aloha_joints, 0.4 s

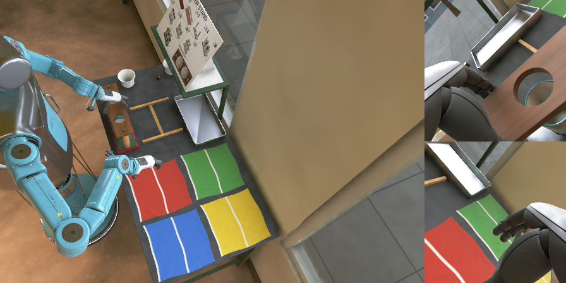R joints 79 78 -91 132 48 -57 56, 404 -287 243, 0 0 -100, 98 18 0, 87, tips 15 -4 124, 21 97 126, 4 97 125. L joints 24 29 -53 129 3 -97 58, 374 116 156, 1 1 -100, -100 -1 -1, 92, tips 15 7 124, 21 -100 126, 4 -101 125. Torso joints 429. Base. Camera 312 -867 1500, 28 42 -86, 92 -39 10
[0.413, 0.508, -0.921, 2.260, 0.049, -1.688, 1.020, 0.96, 0.015, 0.007, 0.124, 0.021, -0.100, 0.126, 0.004, -0.101, 0.125, 1.376, 1.364, -1.588, 2.311, 0.831, -0.997, 0.982, 0.90, 0.015, -0.004, 0.124, 0.021, 0.097, 0.126, 0.004, 0.097, 0.125, 0.429, 0.000, 0.000, 0.000]

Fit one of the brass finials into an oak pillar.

[0.437, 0.499, -0.901, 2.291, 0.076, -1.741, 1.006, 0.95, 0.015, 0.006, 0.124, 0.021, -0.101, 0.125, 0.005, -0.101, 0.125, 1.376, 1.364, -1.588, 2.311, 0.831, -0.997, 0.982, 0.91, 0.015, -0.004, 0.124, 0.021, 0.098, 0.126, 0.004, 0.097, 0.125, 0.429, 0.000, 0.000, 0.000]
